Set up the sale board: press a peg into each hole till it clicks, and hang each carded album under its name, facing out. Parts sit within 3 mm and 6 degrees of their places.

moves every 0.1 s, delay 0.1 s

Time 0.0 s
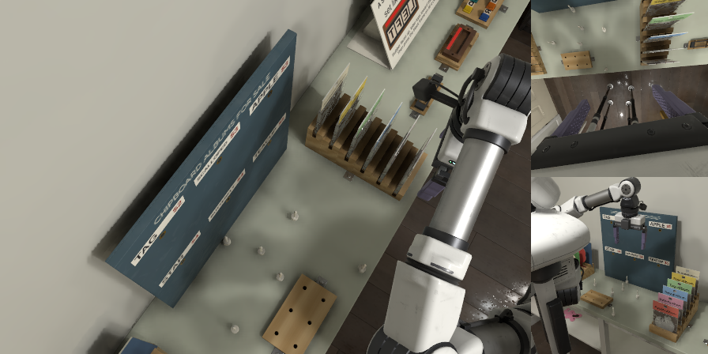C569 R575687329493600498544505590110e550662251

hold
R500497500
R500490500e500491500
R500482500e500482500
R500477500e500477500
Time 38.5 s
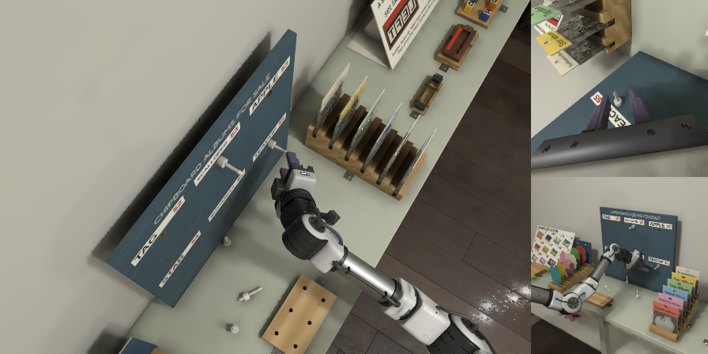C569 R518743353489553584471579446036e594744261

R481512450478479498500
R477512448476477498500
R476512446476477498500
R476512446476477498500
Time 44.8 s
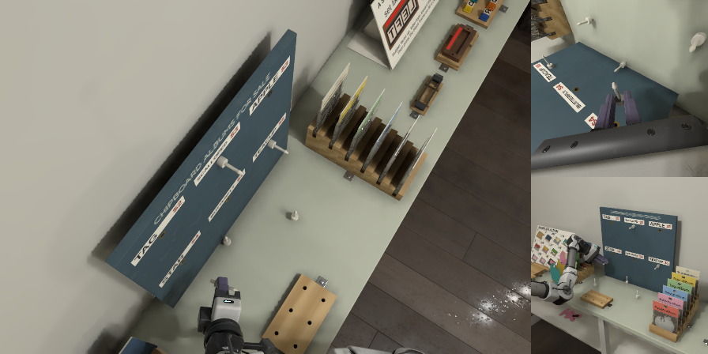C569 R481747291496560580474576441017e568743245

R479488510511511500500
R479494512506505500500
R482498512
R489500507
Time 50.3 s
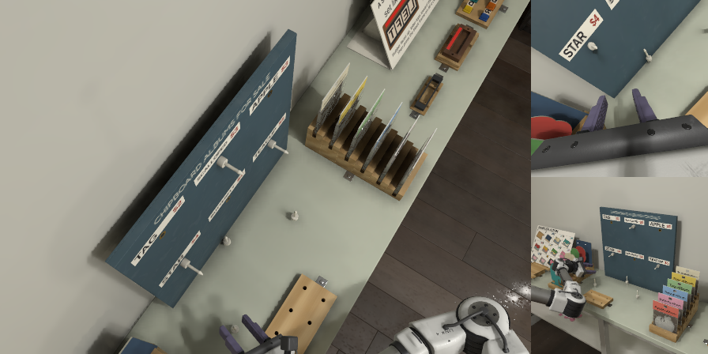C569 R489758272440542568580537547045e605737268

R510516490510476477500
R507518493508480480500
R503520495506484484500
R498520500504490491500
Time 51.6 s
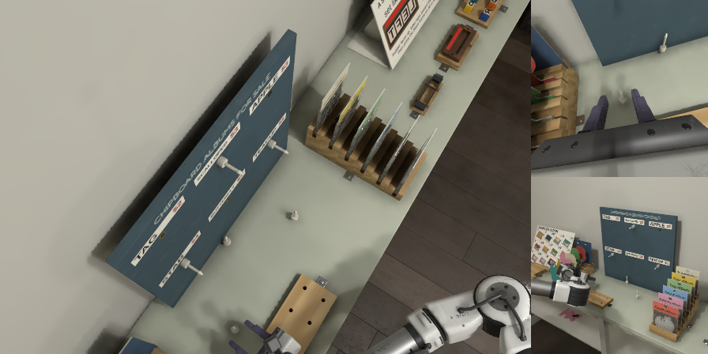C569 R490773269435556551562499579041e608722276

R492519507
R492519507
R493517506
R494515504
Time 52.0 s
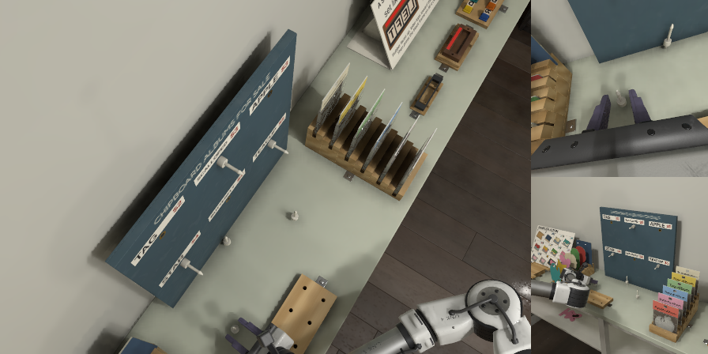C569 R487780272436557551562499579033e606725274

R496509503
hold
hold
R501499499500499501467
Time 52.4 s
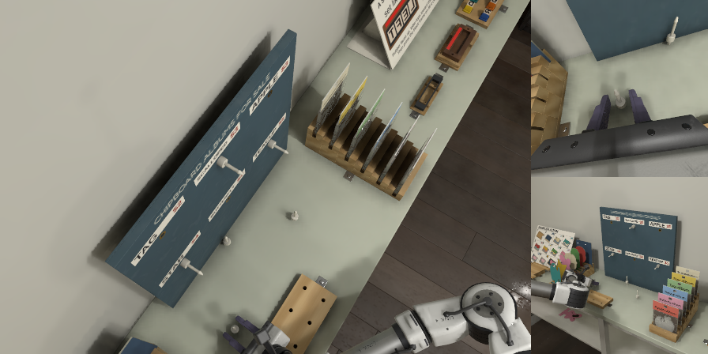C569 R486783273436556552562499579033e605727273

hold
R500500500
hold
hold
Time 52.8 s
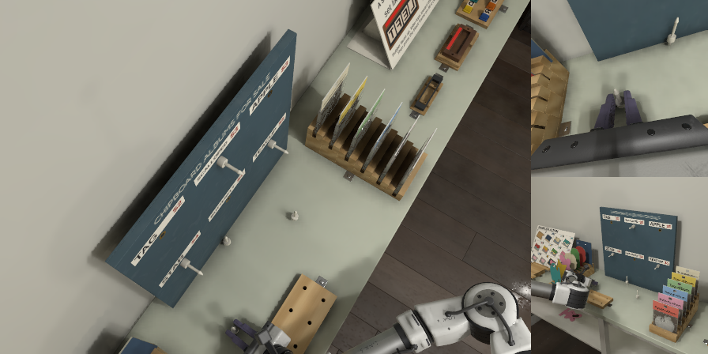C569 R486783273435556551561499579017e606727273

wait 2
R500494500
R500487500
R500480501
R500476501
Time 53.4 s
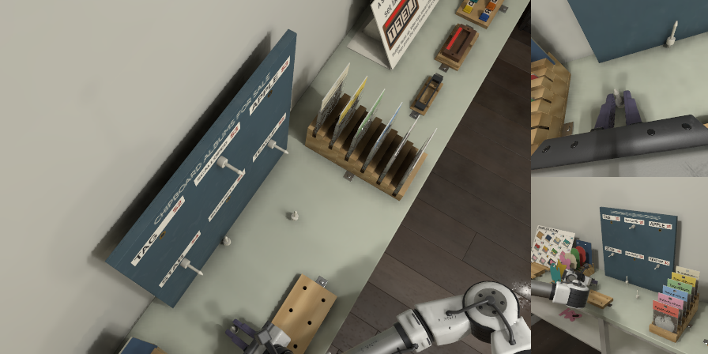C569 R486779273435556551561499579016e606724274

R500478500
R500483500
R499491500
hold
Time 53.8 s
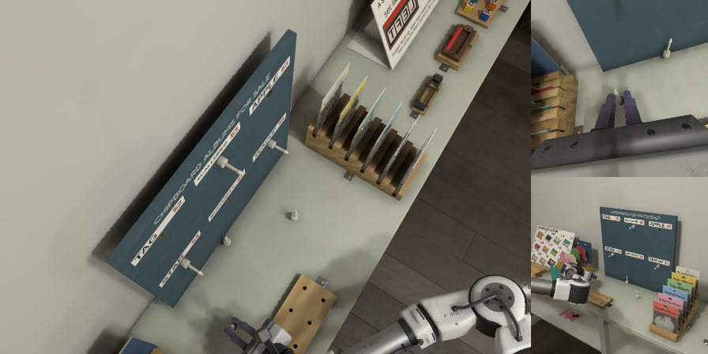C569 R486771273435556551561499579016e606721276

R500500500
hold
R500499501500501500500
R499495502498503502500
R499490502497506506500
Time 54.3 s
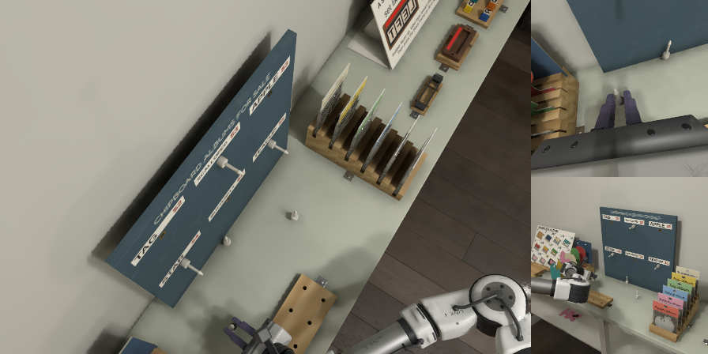C569 R486770273435556551562499579016e606720276

R498483504495510510500
R497477506493513514500
R497469508491517518500
R497463509490521521500
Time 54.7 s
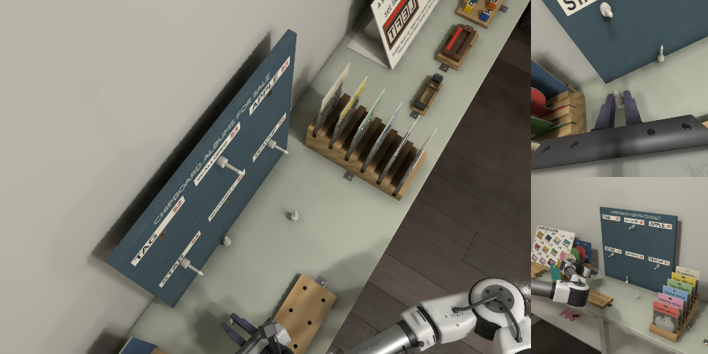C569 R485763275435551556571515569016e607725274

R496460509489523523500
R497460510488524524500
R497460510488524525500
R498460510489524525500
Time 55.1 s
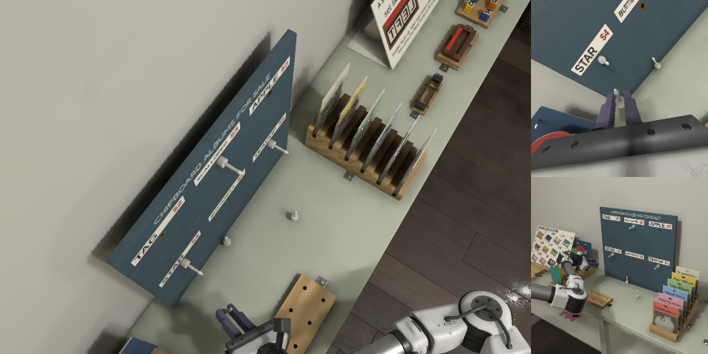C569 R484747279440541569578550538016e602734270

R498460510489524524500
R498460510488524524500
R498460510488524524500
R499461509489524524500
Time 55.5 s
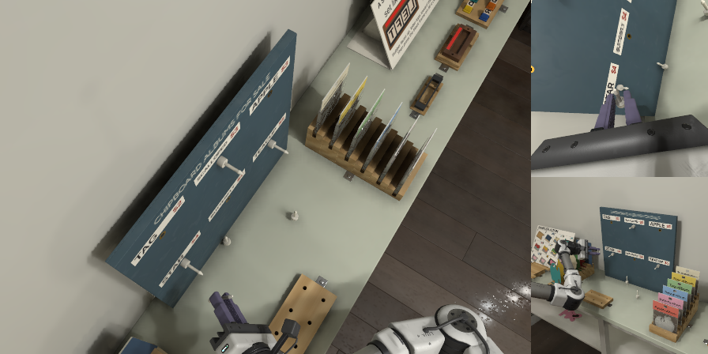C569 R483729283454535582560580499016e590737264

R499461509489524524500e466485490
R499461509488523524500e466481491
R499461508488523524500e466479489
R499463508488523523500
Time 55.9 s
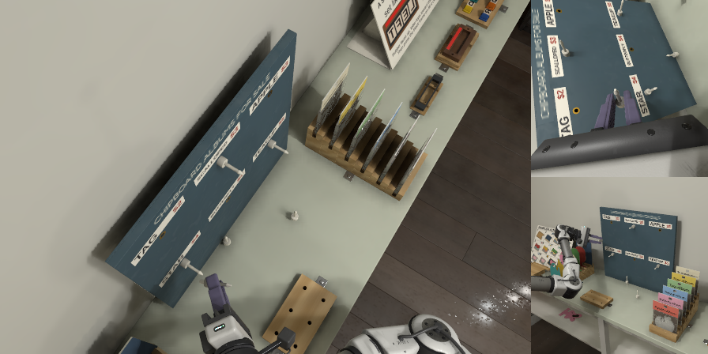C569 R483712287472537589521592468016e575732259

R497466508489521521500
R495471508491518519500
R488478511494514514500
R482486514496509508500
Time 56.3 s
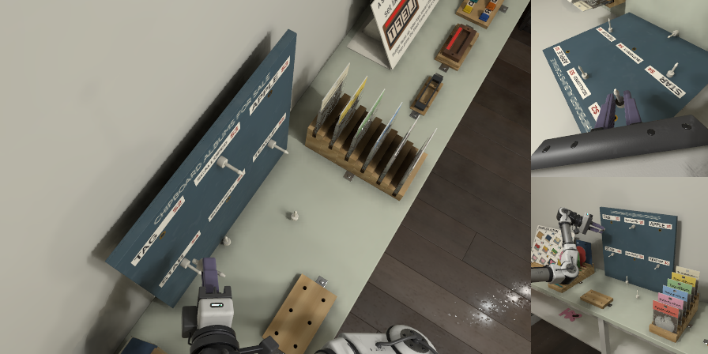C569 R481696291488547588475584452016e559719252

R481493514498504504500
R483498512
R489500507
hold
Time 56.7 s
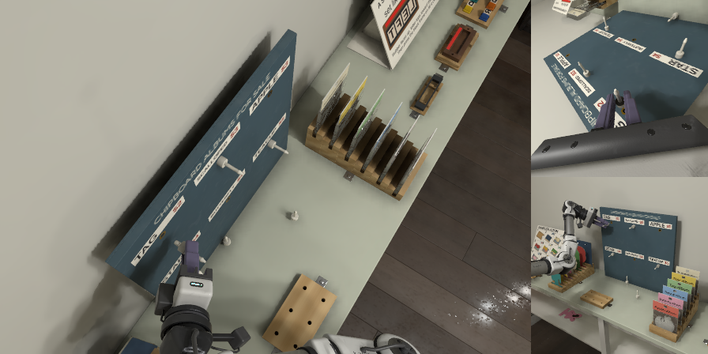C569 R473694297492549587468581451016e554713249

hold
hold
R496500502501500500500
R492500503501501500500
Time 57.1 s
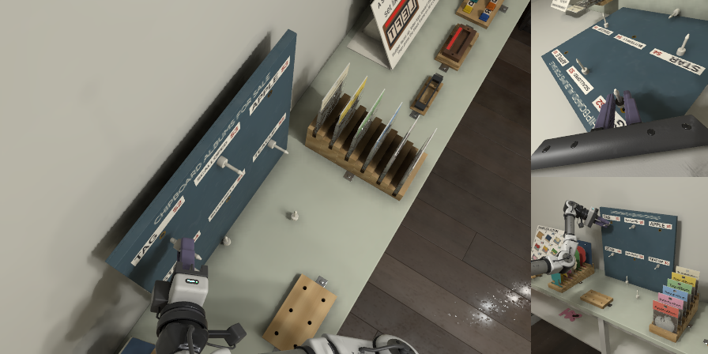C569 R473694297491548587468581451016e554713249

R492500503
R493500504
R494500505
R493500505
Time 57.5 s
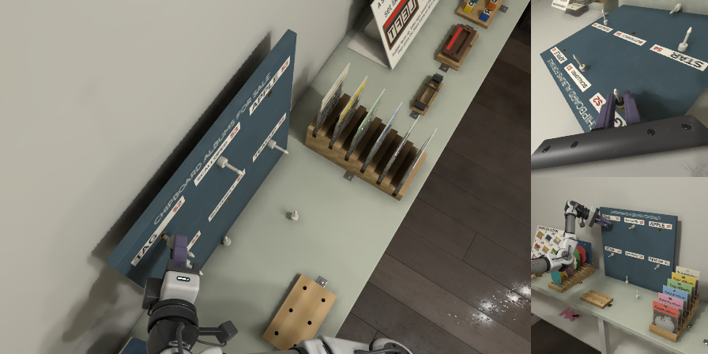C569 R470694299492548588468582452016e552711247

R493500504
R493499504
R493500504
R493500505
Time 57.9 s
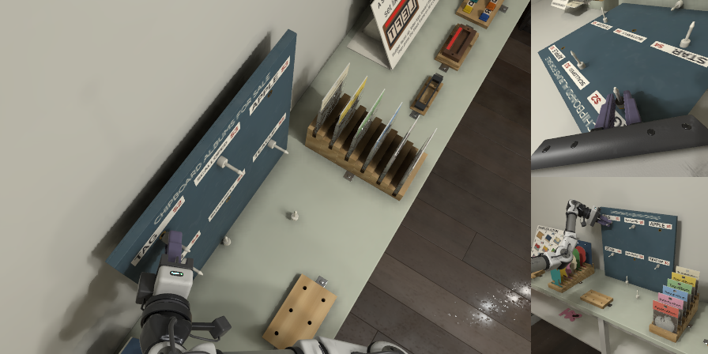C569 R467693300493548587468582452016e551708246

R495500504
hold
hold
R498500502
